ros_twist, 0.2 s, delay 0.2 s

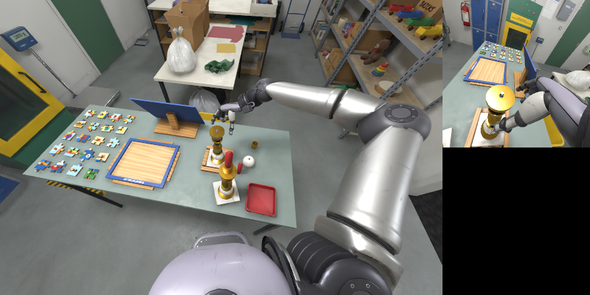R 508 -44 234, -36 32 -87, 68 74 -1, 51, tips 13 -4 105, 13 83 105, 5 37 62, -9 34 55. Base. Head -5 57. Camera 121 -8 680, 55 -5 -84, -9 -100 0

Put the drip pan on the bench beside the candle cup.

twist: {linear: {x: 0.000, y: 0.000, z: 0.000}, angular: {x: 0.00, y: 0.00, z: 0.00}}
gripper: {position: 0.051}
thumb: {thumb_x: 0.000, thumb_y: 0.000, thumb_z: 0.000}
index: {index_x: 0.000, index_y: 0.000, index_z: 0.000}
middle: {middle_x: 0.000, middle_y: 0.000, middle_z: 0.000}
ring: {ring_x: 0.000, ring_y: 0.000, ring_z: 0.000}
cmd_vel: {linear: {x: 0.000, y: 0.000}, angular: {z: 0.00}}
head: {pan: 0.00, tilt: 0.00}
